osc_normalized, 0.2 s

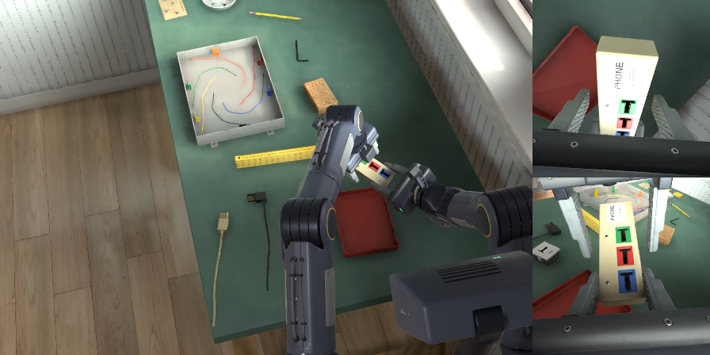R 634 -20 145, 73 57 -38, 68 -66 32, 48. L 666 20 159, 19 -27 -94, 69 -65 32, 75. Camera -395 233 1533, 60 1 -80, -6 -100 -6

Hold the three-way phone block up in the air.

[0.000, 0.000, 0.000, 0.000, 0.000, 0.000, 0.31, -0.001, 0.000, -0.005, 0.000, 0.000, 0.000, -0.36]
